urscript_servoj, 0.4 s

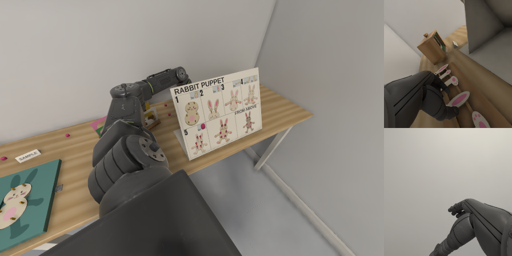R joints 52 72 -23 128 41 -62 129, 540 -279 384, 75 63 -21, 65 -76 5, 81, tips 13 -10 103, 18 89 104, 3 90 105, -11 90 102, -24 88 86. L joints 34 79 -35 63 107 -56 -33, 487 596 43, -1 -12 -99, -100 9 0, 19, tips 12 -17 105, 12 -62 105, 5 -36 63, -8 -34 56, -18 -33 50. Torso joints 594. Base. Head 56 46. Camera 97 67 506, 39 58 -72, 83 -56 0
servoj([0.9114, 1.2565, -0.3978, 2.2414, 0.7167, -1.0751, 2.2507]) # right
rq_move(0) # right
set_thumb([0.013, -0.010, 0.103]) # right
set_index([0.018, 0.089, 0.104]) # right
set_middle([0.003, 0.090, 0.105]) # right
set_ring([-0.011, 0.090, 0.102]) # right
set_little([-0.024, 0.088, 0.086]) # right
servoj([0.5902, 1.3785, -0.6090, 1.0925, 1.8759, -0.9755, -0.5702]) # left
rq_move(193) # left
set_thumb([0.012, -0.017, 0.105]) # left
set_index([0.012, -0.062, 0.105]) # left
set_middle([0.005, -0.036, 0.063]) # left
set_ring([-0.008, -0.034, 0.056]) # left
set_little([-0.018, -0.033, 0.050]) # left
set_torso([0.594])
set_base([0.000, 0.000, 0.0000])
set_head([0.9783, 0.8037])

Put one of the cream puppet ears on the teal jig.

servoj([0.5524, 1.3489, -0.6129, 1.0749, 1.8853, -0.9295, -0.5967]) # left
set_middle([0.005, -0.037, 0.062]) # left
set_ring([-0.009, -0.034, 0.056]) # left
set_little([-0.018, -0.033, 0.051]) # left
set_base([0.000, 0.000, -0.0005])
set_head([0.9763, 0.8037])
